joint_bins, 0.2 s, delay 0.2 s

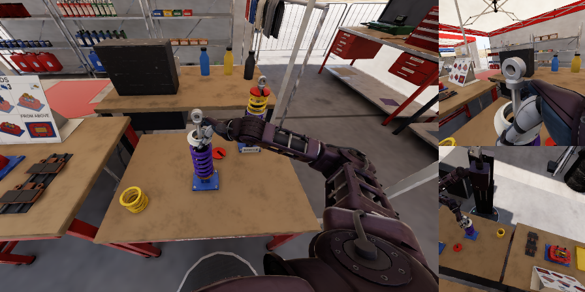R joints 51 55 -52 125 47 -43 83, 499 -57 1026, 13 75 -64, 98 -2 19, 81, tips 6 -5 104, 21 112 91, 3 104 103, -14 88 100, -27 96 80. Torso joints 654. Base. Head -17 48. Camera 127 -26 1374, 64 -20 -74, -30 -96 0

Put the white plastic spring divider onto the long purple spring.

127 128 128 128 127 129 128 255 128 128 128 128 128 128 128 128 128 128 128 128 128 128 128 128 128 128 128 128 128
